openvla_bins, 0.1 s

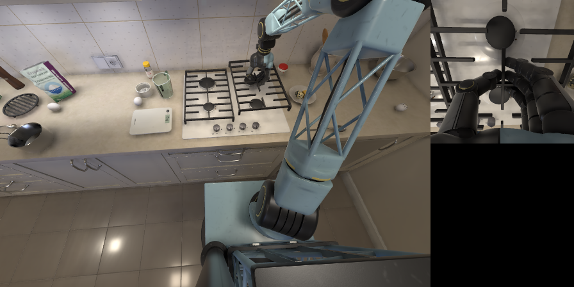R 234 -366 915, 3 39 92, 100 -6 0, 1, tips 0 -11 175, 30 12 177, 0 13 178, -30 10 179. Base. Camera 712, 0 -49 -87

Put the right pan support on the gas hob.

128 128 128 128 128 128 0 128 128 128 128 128 128 128 128 128 128 128 128 128 128 128
